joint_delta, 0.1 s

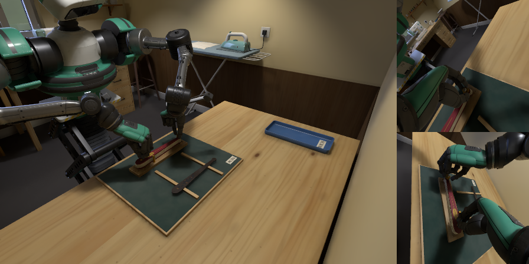R joints 84 53 -85 118 -113 52 -161, 470 -64 70, 0 0 -100, 64 77 0, 0, tips 15 41 124, 24 50 125, 7 50 126, -10 41 60, -22 40 55. L joints 103 16 -109 72 113 -110 -157, 472 108 66, 0 2 -100, 85 -53 -1, 15, tips 15 -32 124, 24 -62 125, 6 -62 125, -10 -43 56, -22 -42 51. Torso joints 217. Base. Camera 981 -398 508, -54 66 -52, 78 63 -1

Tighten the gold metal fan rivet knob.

Rt500504499i500498500m500498499r500500500l500500500 L500500500499499501500507t500503500i500497500m500497500r500502503l500501504 B500500500
